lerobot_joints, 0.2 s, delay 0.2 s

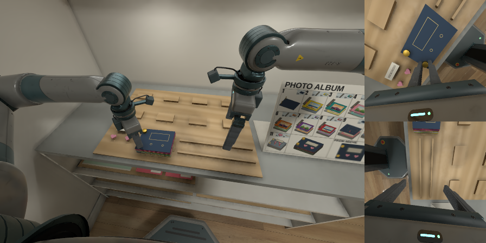R joints 105 32 -88 126 -74 90 13, 447 -101 167, 1 0 -100, 99 -14 1, 128. L joints 89 55 -88 139 90 -91 35, 417 239 57, 0 0 -100, -75 -66 0, 20. Torso joints 600. Base. Head 9 47. Camera 134 12 525, 67 10 -73, 15 -99 0
{"right_j1.pos": 105.5, "right_j2.pos": 32.0, "right_j3.pos": -88.5, "right_j4.pos": 126.4, "right_j5.pos": -74.3, "right_j6.pos": 90.2, "right_j7.pos": 12.5, "right_grip.pos": 100, "left_j1.pos": 88.5, "left_j2.pos": 54.7, "left_j3.pos": -87.8, "left_j4.pos": 138.5, "left_j5.pos": 89.9, "left_j6.pos": -91.2, "left_j7.pos": 34.9, "left_grip.pos": 15, "t1.pos": 600.5, "forward.pos": 0.0, "left.pos": 0.0, "turn_left.pos": 0.0, "pan.pos": 8.6, "tilt.pos": 46.9}

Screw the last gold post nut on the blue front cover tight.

{"right_j1.pos": 105.5, "right_j2.pos": 32.0, "right_j3.pos": -88.4, "right_j4.pos": 126.4, "right_j5.pos": -74.2, "right_j6.pos": 90.2, "right_j7.pos": 12.5, "right_grip.pos": 100, "left_j1.pos": 88.0, "left_j2.pos": 54.8, "left_j3.pos": -87.1, "left_j4.pos": 138.4, "left_j5.pos": 90.1, "left_j6.pos": -91.6, "left_j7.pos": -26.1, "left_grip.pos": 9, "t1.pos": 599.9, "forward.pos": 0.0, "left.pos": 0.0, "turn_left.pos": 0.0, "pan.pos": 8.6, "tilt.pos": 46.9}
